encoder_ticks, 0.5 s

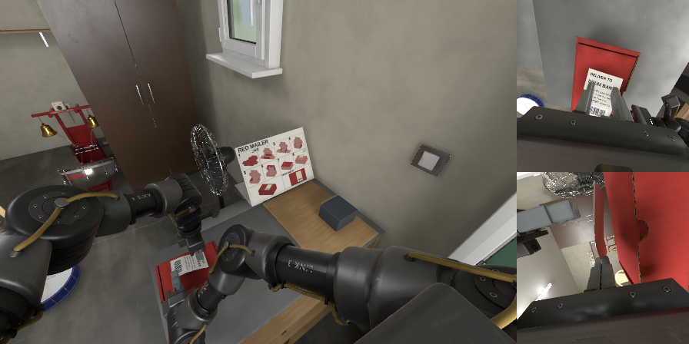R joints 60 -17 -136 69 -38 -101 81, 532 58 970, 100 2 -8, -8 0 -100, 0. L joints 88 -14 -125 56 -59 17 -103, 561 -29 1000, -1 0 -100, -100 -4 1, 30. Torso joints 934. Base. Camera 127 -38 1643, 71 -35 -62, -44 -90 0
2728,1850,497,2836,1620,900,2971,0,3045,1890,631,2687,1371,2237,880,30,934,0,0,2048

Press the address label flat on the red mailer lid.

2697,1820,437,2758,1646,925,2990,1,2961,1862,611,2576,1385,2221,819,30,934,0,0,2048
